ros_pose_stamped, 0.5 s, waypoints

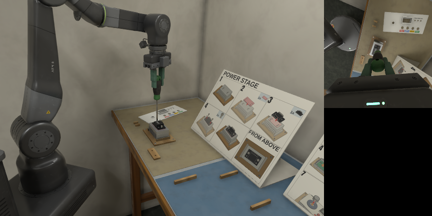R 420 -285 230, 1 0 -100, 91 -41 1, 31. Camera -439 -569 518, 88 27 -40, 30 -95 1
pose: {position: {x: 0.4205, y: -0.2853, z: 0.2298}, orientation: {x: 0.839, y: 0.544, z: 0.003, w: 0.003}}
gripper: {position: 0.0309}

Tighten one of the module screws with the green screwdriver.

pose: {position: {x: 0.4186, y: -0.2813, z: 0.2272}, orientation: {x: 1.000, y: 0.010, z: 0.002, w: 0.003}}
gripper: {position: 0.0215}
